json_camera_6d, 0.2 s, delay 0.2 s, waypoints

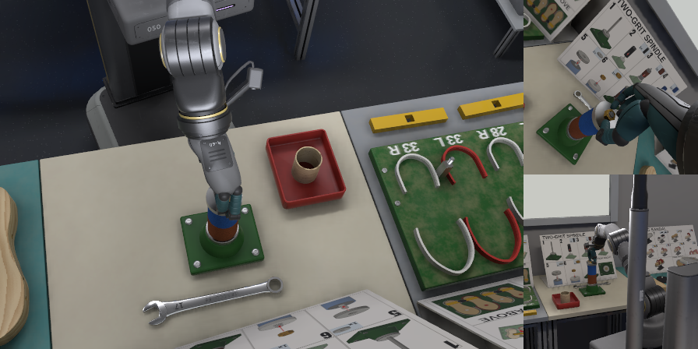R -52 31 733, -9 47 88, 29 86 -43, 14, tips 14 21 91, 14 58 91, 5 36 62. Camera 824, 9 -47 -88
{"arm": {"position": [-0.052, 0.031, 0.733], "rotation": [0.954, -0.217, 0.209, 0.288, 0.856, -0.430], "gripper": 0.014, "thumb": [0.014, 0.021, 0.091], "index": [0.014, 0.058, 0.091], "middle": [0.005, 0.036, 0.062]}}

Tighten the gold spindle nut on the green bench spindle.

{"arm": {"position": [-0.052, 0.031, 0.734], "rotation": [0.954, -0.216, 0.208, 0.288, 0.856, -0.430], "gripper": 0.006, "thumb": [0.014, 0.026, 0.091], "index": [0.014, 0.053, 0.091], "middle": [0.005, 0.037, 0.062]}}
